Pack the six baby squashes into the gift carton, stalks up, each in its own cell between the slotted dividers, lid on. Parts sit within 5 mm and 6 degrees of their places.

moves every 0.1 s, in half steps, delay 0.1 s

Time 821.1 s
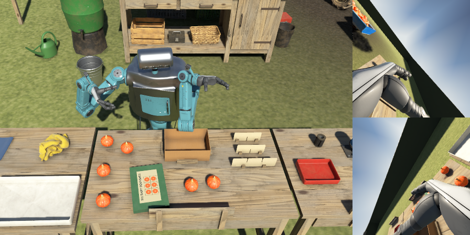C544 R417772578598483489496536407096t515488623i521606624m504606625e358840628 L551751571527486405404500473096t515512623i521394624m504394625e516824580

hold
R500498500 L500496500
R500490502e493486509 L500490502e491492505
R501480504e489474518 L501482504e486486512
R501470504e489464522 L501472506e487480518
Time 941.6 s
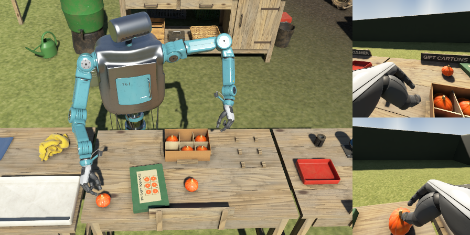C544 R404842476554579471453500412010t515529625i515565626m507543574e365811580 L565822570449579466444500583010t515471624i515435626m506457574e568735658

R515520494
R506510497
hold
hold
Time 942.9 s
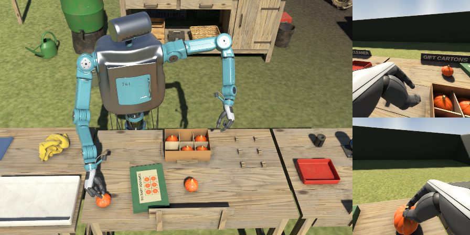C544 R407846474554579470452500412000t515536625i516557627m507543574e367811579 L565822570449579466444500583010t515471624i515435626m506457574e568735658

R500496500i502490497m500500497
R500488500t500507497m500500497
R500472500i501492498m500500497
R500454500t501505498i501495498m500500497
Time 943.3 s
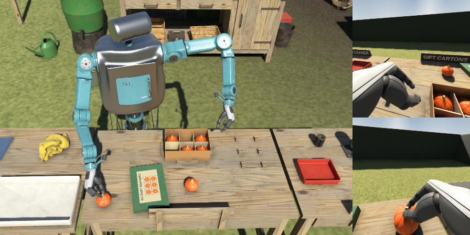C544 R407845475554579471453500412000t515535625i516555626m507543571e367811579 L565822570449579466444500583010t515471624i515435626m506457574e568735658

R500438498m500500497
R500430498i501494498m500501498
R500426500t502506499
R502426502
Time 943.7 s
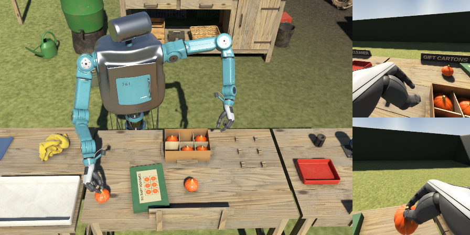C544 R407834474554579470452500412000t514535624i516556626m507544568e366809577 L565822570449579466444500583010t515471624i515435626m506457574e568735658

R509432509500496500500t502507499i501492498m500500499
R523440519500490500500t502508498e490490489
R542458536502484500500i501491497m500500498e492498499
R561474554500478500500e500506510
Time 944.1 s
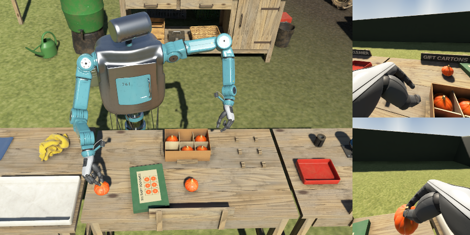C544 R409820476555579472455500411000t515536625i516556626m507544567e364807575 L565822570449579466444500583010t515471624i515435626m506457574e568735658

R577490567500474500500m500500498e505514519
R584498572500472500500
R586502574502470500500
R586504574502470500500
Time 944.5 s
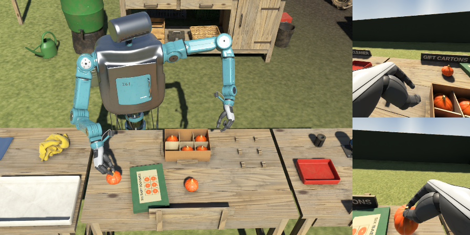C544 R424817490559579482471499404000t515536625i516555626m507544565e365809578 L565822570449579466444500583010t515471624i515435626m506457574e568735658

R586502574500470498500
R584502574500470498500
R584502574502470500500
R586502574502470500500
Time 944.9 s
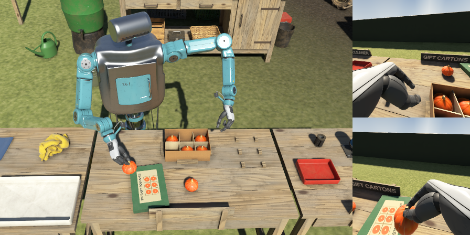C544 R442817506561579495492500400000t515536625i516555626m507544565e369812582 L565822570449579466444500583010t515471624i515435626m506457574e568735658

R588502574500470500500e523504503
R586502574500470500500e510496488
R584500574500472500500e511492482
R584500572500472498500e513486476
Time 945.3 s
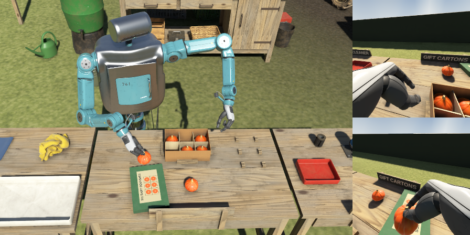C544 R462818524560579509516500401000t515536625i516555626m507544565e374813581 L565822570449579466444500583010t515471624i515435626m506457574e568735658

R588500574502470498500e518480471
R586502574502470500500e526480470
R586504574500470500500e540488482
R586502572500470500500
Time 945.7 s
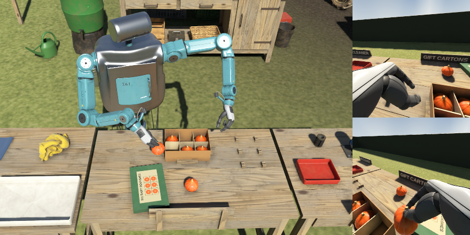C544 R477818538558579521533500406000t515536625i516555626m507544565e378810576 L565822570449579466444500583010t515471624i515435626m506457574e568735658

R586500574502470500500
R586500574500472500500
R586502574500472498500e563486501
R588502574500470498500e558470481
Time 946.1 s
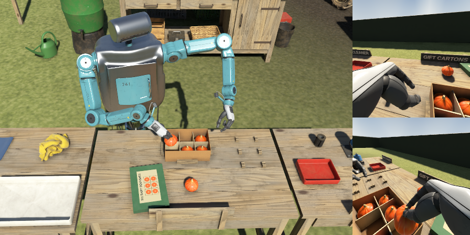C544 R495819554552579532552500415000t515536625i516555626m507544565e390808576 L565822570449579466444500583010t515471624i515435626m506457574e568735658

R583500570500472498500e553454464
R577500565500476500500e550444458
R558500552502480500500e544448467
R537500533502486500500e529464479
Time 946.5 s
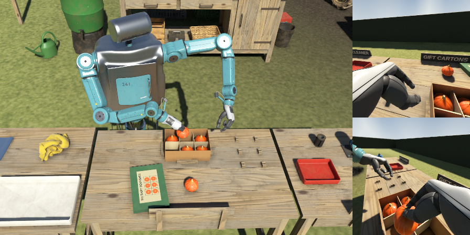C544 R512820570545579542568500427000t515536625i516555626m507544565e402800571 L565822570449579466444500583010t515471624i515435626m506457574e568735658

R518500515e515480490
R507500505
hold
hold
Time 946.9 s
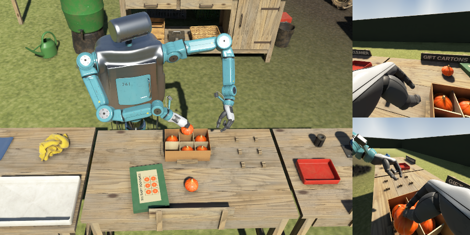C544 R517820575542579545573501431000t515536625i516555626m507544565e406795568 L565822570449579466444500583010t515471624i515435626m506457574e568735658

R500508500
R500522498e495496495
R500546498e494492489
R499564496e494490489
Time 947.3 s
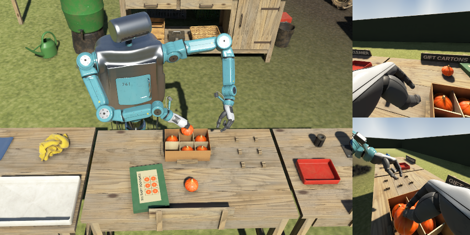C544 R517822575542579545573500431000t515536625i516555626m507544565e406795568 L565822570449579466444500583010t515471624i515435626m506457574e568735658

R498576498e499492492
R500578498e502500502
R500570500e506510511
R500554502
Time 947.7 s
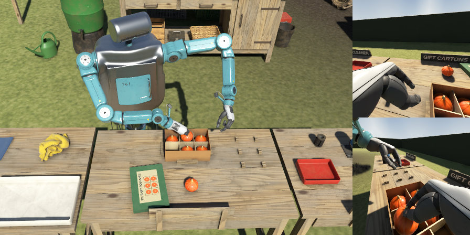C544 R517837574542579545572500431000t515536625i516555626m507544565e406793567 L565822570449579466444500583010t515471624i515435626m506457574e568735658

R500532500
R500516500t502508498i501493498
R500506500
hold
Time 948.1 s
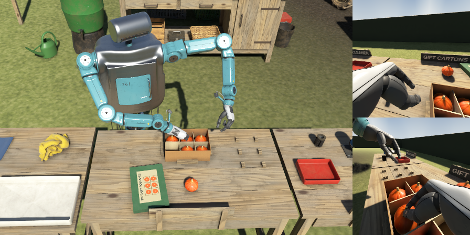C544 R517845574542579545572500431000t515536625i516556626m507544565e407796569 L565822570449579466444500583010t515471624i515435626m506457574e568735658

hold
Rt501498500i500502500
hold
Rt502499499
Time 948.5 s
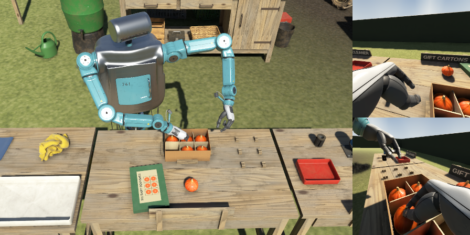C544 R517845574542579545572500431000t516535625i516557626m507544565e407796569 L565822570449579466444500583010t515471624i515435626m506457574e568735658

Rt502499499i501502500
Rt501498499
Rt499496500i500502500
Rt498495501i500502500
